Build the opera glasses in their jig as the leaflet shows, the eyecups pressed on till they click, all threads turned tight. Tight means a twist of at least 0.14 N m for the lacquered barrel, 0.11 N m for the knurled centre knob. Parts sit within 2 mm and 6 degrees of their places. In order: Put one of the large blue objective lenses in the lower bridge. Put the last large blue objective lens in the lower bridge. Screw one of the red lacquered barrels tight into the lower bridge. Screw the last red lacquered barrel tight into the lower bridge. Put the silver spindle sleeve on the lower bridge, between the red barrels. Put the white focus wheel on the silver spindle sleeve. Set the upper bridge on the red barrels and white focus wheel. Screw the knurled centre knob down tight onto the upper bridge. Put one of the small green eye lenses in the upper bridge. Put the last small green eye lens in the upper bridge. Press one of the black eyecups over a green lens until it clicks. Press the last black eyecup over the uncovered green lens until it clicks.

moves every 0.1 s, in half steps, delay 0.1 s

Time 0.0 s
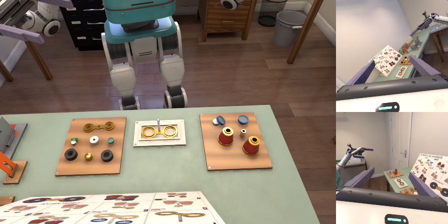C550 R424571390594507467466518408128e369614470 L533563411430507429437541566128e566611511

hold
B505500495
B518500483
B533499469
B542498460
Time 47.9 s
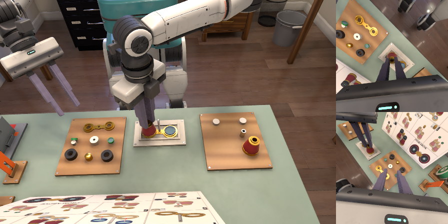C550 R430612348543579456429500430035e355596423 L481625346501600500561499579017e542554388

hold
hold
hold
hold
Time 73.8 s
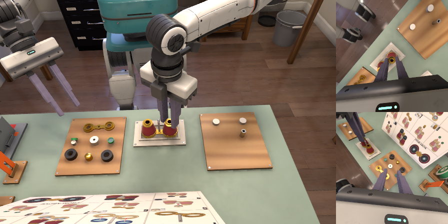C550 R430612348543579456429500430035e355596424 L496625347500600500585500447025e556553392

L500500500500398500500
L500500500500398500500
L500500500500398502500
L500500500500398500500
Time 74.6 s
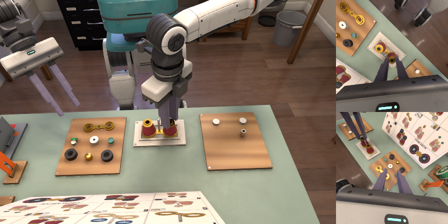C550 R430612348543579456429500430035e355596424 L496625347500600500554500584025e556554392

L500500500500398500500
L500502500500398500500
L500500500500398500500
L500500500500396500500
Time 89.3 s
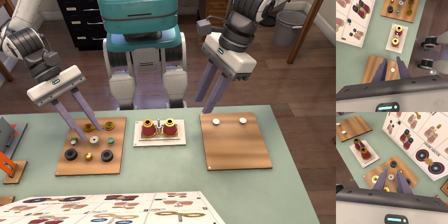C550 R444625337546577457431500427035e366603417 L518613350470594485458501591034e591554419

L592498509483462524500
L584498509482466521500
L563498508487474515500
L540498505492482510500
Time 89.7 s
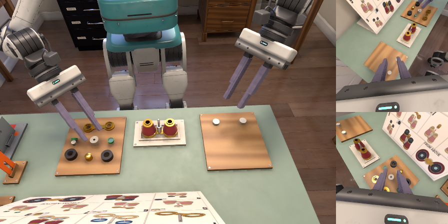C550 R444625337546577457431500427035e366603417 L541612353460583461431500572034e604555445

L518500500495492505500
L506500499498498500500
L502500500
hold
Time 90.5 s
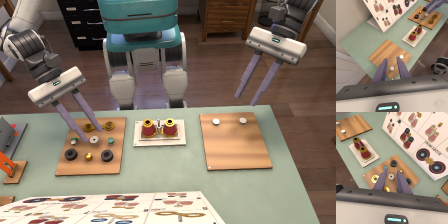C550 R444627337546577457431500427035e366603417 L546612353459579454425500566034e605554452

R498530500
R500526500
R500520500
R500510500
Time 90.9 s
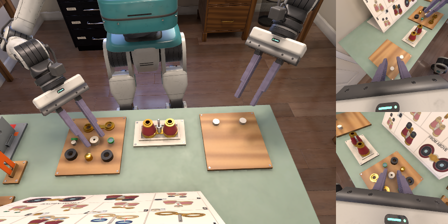C550 R444633337546577457431500427035e366605420 L546612353459579454425500566034e605554452

R500504500
hold
R500500500500500500465
hold
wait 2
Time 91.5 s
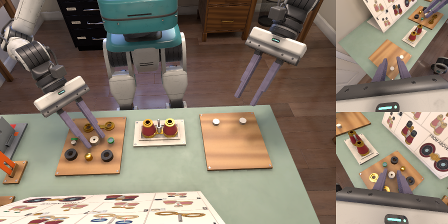C550 R444634337546577456431500427035e366605420 L546612353459579454425500566034e605554452

hold
hold
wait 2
R500486500
R500468500
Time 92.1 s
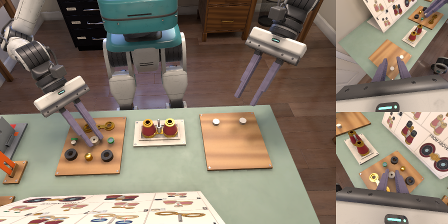C550 R444634337546577456431500427023e366605420 L546612353459579454425500566034e605554452

R504446501500498500500
R515430503500492500500e510486465
R535428508500482500500
R556438512500472500500
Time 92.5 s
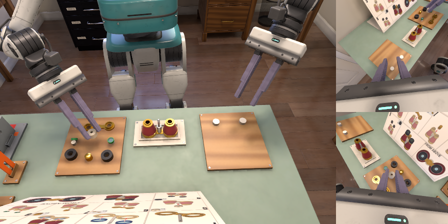C550 R445623337547577457433500426023e367603415 L546612353459579454425500566034e605554452

R573458516500464500500
R587478519500458500500
R593492520500456498500
R593498520500454498500
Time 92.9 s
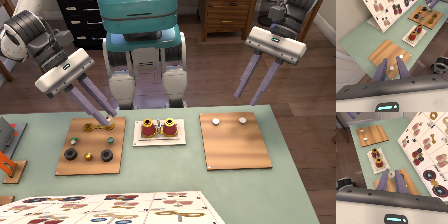C550 R461613341556578471455500411023e375599404 L546612353459579454425500566034e605554452

R593500520500454500500e568492458
R588500519500456500500e573490459
R578500517500464500500
R560500513500472500500
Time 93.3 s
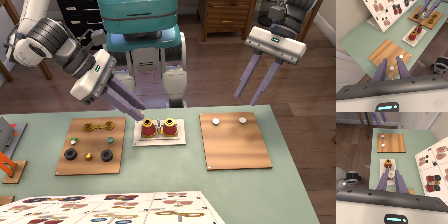C550 R481613345563577493488500401023e390597394 L546612353459579454425500566034e605554452

R537508508500482498500
R517514504500492498500
R504512501500498500500
R502506500
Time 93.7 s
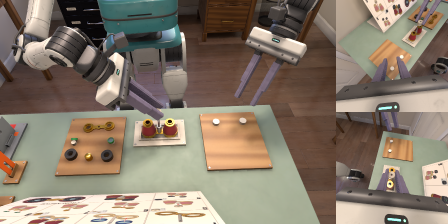C550 R490614347563577502503500400023e397595390 L546612353459579454425500566034e605554452

hold
R500500500
hold
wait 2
R500510500
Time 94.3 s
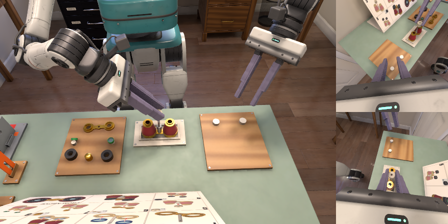C550 R491615347563577502503500400023e397595390 L546612353459579454425500566034e605554452

R500522500
R500524500
R500520498
R500526500
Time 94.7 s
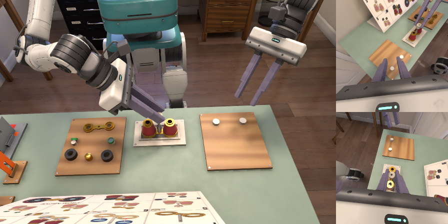C550 R491619347563577502504500400023e397596391 L546612353459579454425500566034e605554452

R500532500
R500528500
R500520500
R500512500
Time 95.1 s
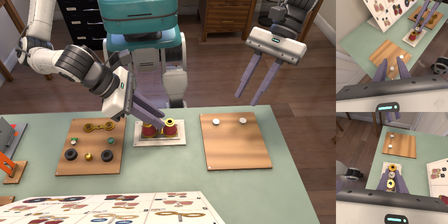C550 R491624347563577502503500400023e396598393 L546612353459579454425500566034e605554452

R500504500500500500510
R500500500500500500508
R500500500
hold
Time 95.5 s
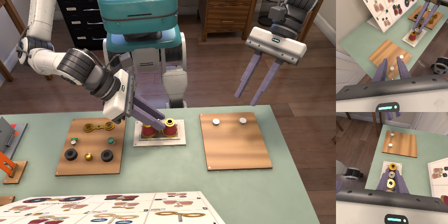C550 R491626347563577502503500400023e396599394 L546612353459579454425500566034e605554452

hold
hold
hold
hold
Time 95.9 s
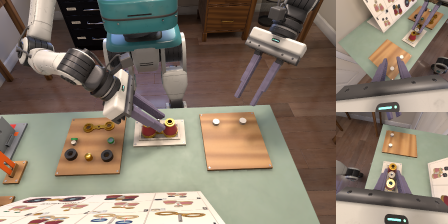C550 R491626347563577502503500400031e396599394 L546612353459579454425500566034e605554452

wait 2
R498484500
R492468500500500500496
R472464502500498500500
R452470507e470494505
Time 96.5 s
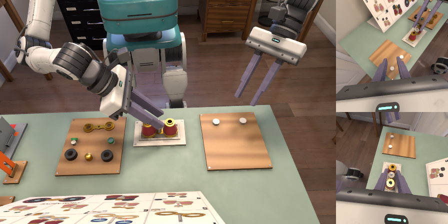C550 R489622347563577502504500400031e396598393 L546612353459579454425500566034e605554452

R428482508500498502500e454500515
R408496511500496502500e437500523
R400500511500494502500e430496526
R400500511501494504500e433492530
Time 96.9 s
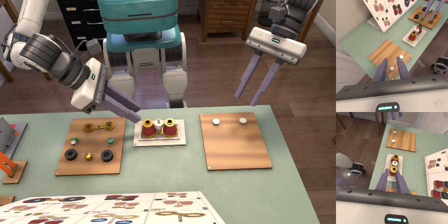C550 R472619349563578503506500400027e385597396 L546612353459579454425500566034e605554452

R402500510e435490531
R404504512500496502500e438490535
R422516510500496502500
R444526507
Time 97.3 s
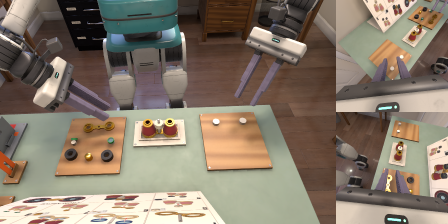C550 R451619351561579505509499400027e370595403 L546612353459579454425500566034e605554452

R470532503500498502500
R488530501
R496520501
hold
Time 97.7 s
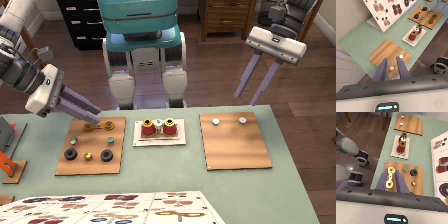C550 R445626352561579506510500400027e365596408 L546612353459579454425500566034e605554452

R500502500
hold
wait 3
R500512500
R500524500
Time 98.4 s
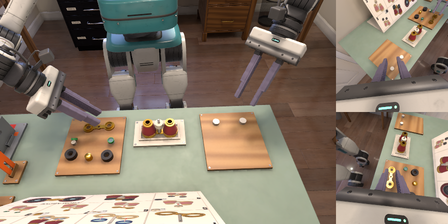C550 R445626352560580506510500400027e365596408 L546612353459579454425500566034e605554452

R502530500
R502530500
R500526500
R500520500
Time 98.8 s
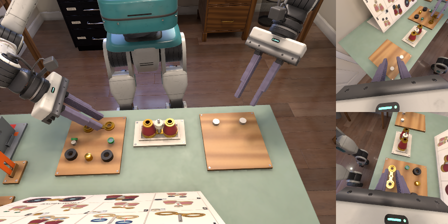C550 R445632352560580506510500401027e366597410 L546612353459579454425500566034e605554452

R500510500
R500504500
hold
R500500500500500500473
hold
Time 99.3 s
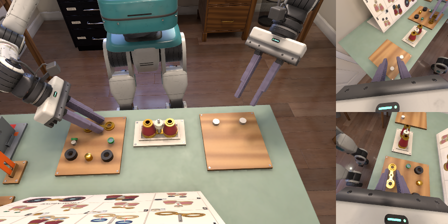C550 R445635352560580506510500400027e366598410 L546612353459579454425500566034e605554452

hold
hold
hold
hold
hold
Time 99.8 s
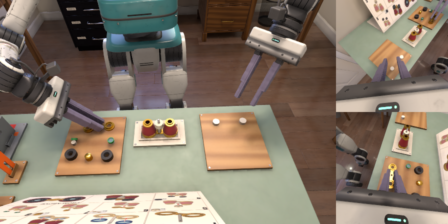C550 R445635352560580506510500400013e366598410 L546612353459579454425500566034e605554452

hold
R500482500
R502460500
R510436500
R524420497500502500500e517486467
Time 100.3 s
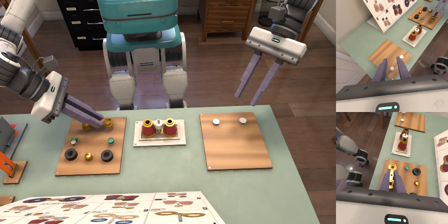C550 R445629352560580506510500400013e366597409 L546612353459579454425500566034e605554452

R552426494
R576444493502504500500
R594468489
R602488489500504500500
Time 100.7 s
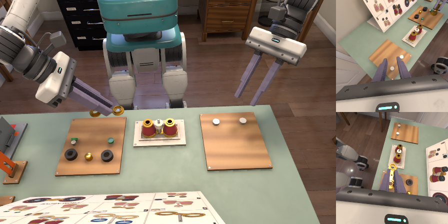C550 R458615350560580505508500400013e373594400 L546612353459579454425500566034e605554452

R606496488498506499500
R604498486498506499500
R594500489500506498500e571502477
R578502492e562502484
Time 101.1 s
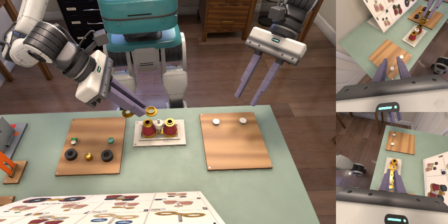C550 R478614348560580503505500400013e388593392 L546612353459579454425500566034e605554452

R550510495500504500500
R524514497
R508510498
R502506500
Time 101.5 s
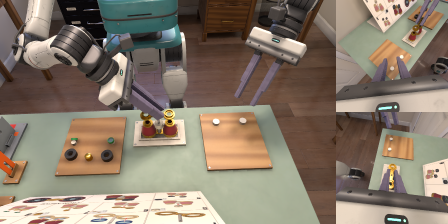C550 R491616347560580502502500400013e398594389 L546612353459579454425500566034e605554452

hold
hold
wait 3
R500510500
R500518500
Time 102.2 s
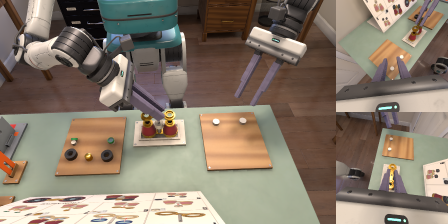C550 R491616347560580502502500400013e398594389 L546612353459579454425500566034e605554452

R500520500
R500516500
R500514500
R500514500
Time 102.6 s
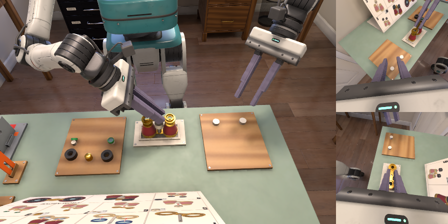C550 R491620347560580502502501400013e398596391 L546612353459579454425500566034e605554452

R500514500
R500510500
R500506500
R500504500500500500510
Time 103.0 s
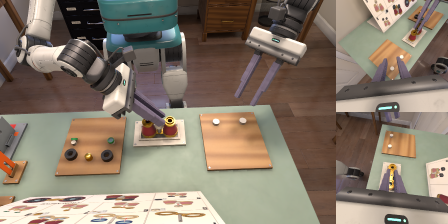C550 R491623347560580502502500400013e397597391 L546612353459579454425500566034e605554452

R500502500500500500509
hold
hold
hold
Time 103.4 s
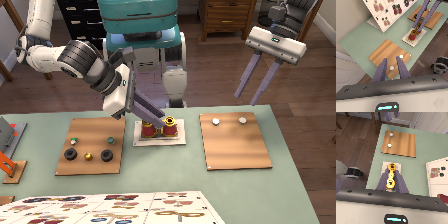C550 R491624347560580501502500400022e397597392 L546612353459579454425500566034e605554452

hold
R498484500500498500500
R491472498500496502507
R475474489498492511500
R456482479498486517500
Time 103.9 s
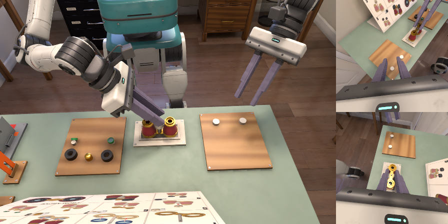C550 R491621347560580502503500400022e397595390 L546612353459579454425500566034e605554452

R436492472497480523500
R420500465497474530500
R413502463495470532500e502450473
R411502463491470533500
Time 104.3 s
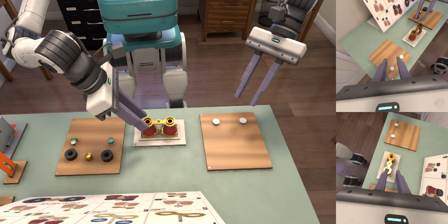C550 R479618342547588507515500401029e396585384 L546612353459579454425500566034e605554452

R412504465489472533500e489450480
R411504463489472531500e481446482
R411502463486472530500
R418504464486472528500
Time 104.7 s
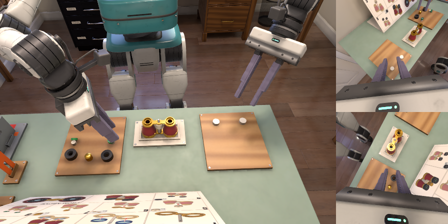C550 R457619333520598509540500408029e394574379 L546612353459579454425500566034e605554452

R434514470487478524500
R452524478490484517500
R473528490494492510500
R491528496
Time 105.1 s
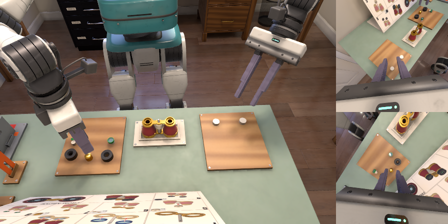C550 R442622326502600501555500417029e391570379 L546612353459579454425500566034e605554452

R498518499
R500506500
hold
hold
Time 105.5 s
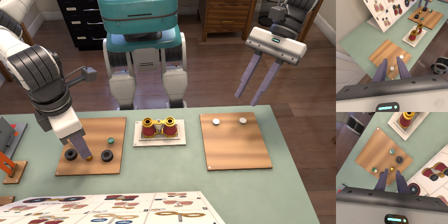C550 R441626325500600500556500417029e390571379 L546612353459579454425500566034e605554452

hold
R500502500
hold
R500500500
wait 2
R500512500500498500500
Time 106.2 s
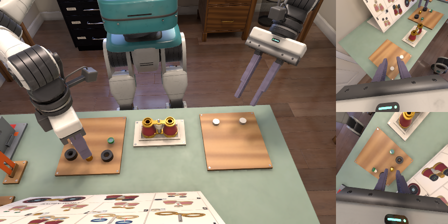C550 R441626325500600500556500417029e390571379 L546612353459579454425500566034e605554452

R500524500
R500530500
R500530502
R502526501
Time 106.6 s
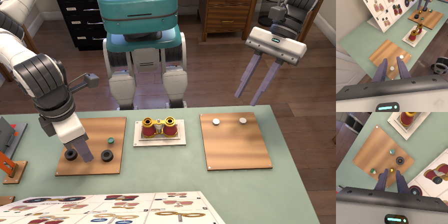C550 R441631325500600500557500418029e390573380 L546612353459579454425500566034e605554452

R500520500
R500512500
hold
hold
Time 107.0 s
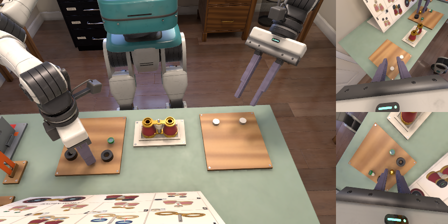C550 R441635326500600500557500418029e390575380 L546612353459579454425500566034e605554452

R500500500500500500470
hold
hold
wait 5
R500484500
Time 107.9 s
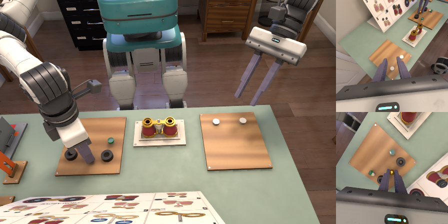C550 R441635326500600500557500418016e390575380 L546612353459579454425500566034e605554452

R502464500
R509440502500492500500
R518426508500480500500
R533432517500466500500
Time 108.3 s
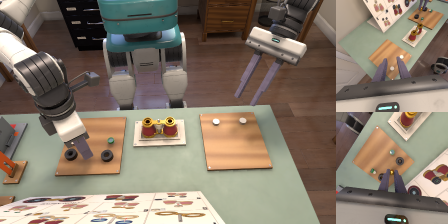C550 R442627326500600500558500419016e390572379 L546612353459579454425500566034e605554452

R546446522500452500500e519464485
R555466524500442500500e521458485
R559482525500440500500e524466488
R562492527500438500500e531480491
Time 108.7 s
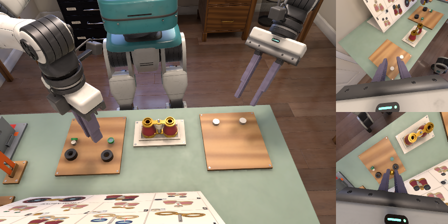C550 R451615330500600500583500444016e394563376 L546612353459579454425500566034e605554452

R560498527502438500500
R560500527502440500500
R560500527500440500500
R560500527500438498500 L500500500
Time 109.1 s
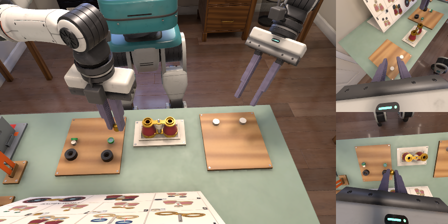C550 R465614336500600500599500487016e402560375 L546612353459579454425500566034e605554452

R562500527500438498500
R561500525500438500500
R559500525500440500500
R552500523500446500500
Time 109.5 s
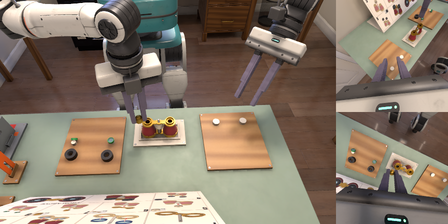C550 R478614342500600500594500535016e411559374 L546612353459579454425500566034e605554452

R544502521500454500500
R528508514500470498500
R514514507500484498500
R505512503
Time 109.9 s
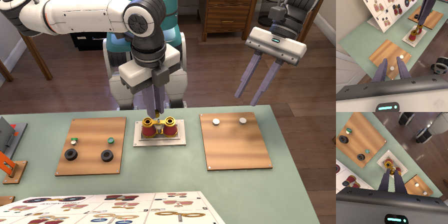C550 R487615346500600500578500563016e418558374 L546612353459579454425500566034e605554452

R502504500500498500500
hold
R500500500
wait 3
R500512500
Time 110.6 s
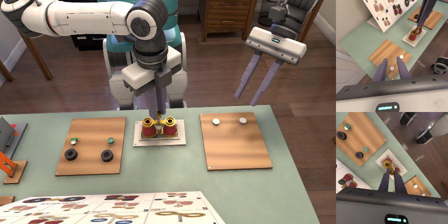C550 R488617347500600500575500567016e419559375 L546612353459579454425500566034e605554452

R500522500
R500524500
R500518500
hold
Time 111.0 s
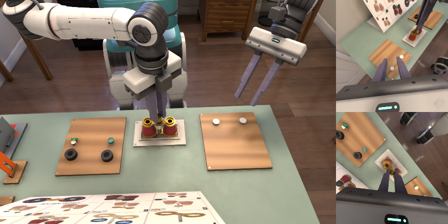C550 R488620347500600500575500567016e419560375 L546612353459579454425500566034e605554452

R500504500500506500500
R500502500500542500500e505514503
R500502500500582500500
R500502500500600500500
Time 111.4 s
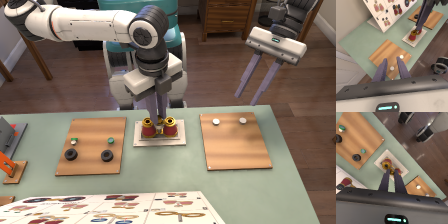C550 R488621347500600500578500562016e419562375 L546612353459579454425500566034e605554452

R500502500500604500500
R500502500500602500500
R500502500500602500500
R500502500500602500500
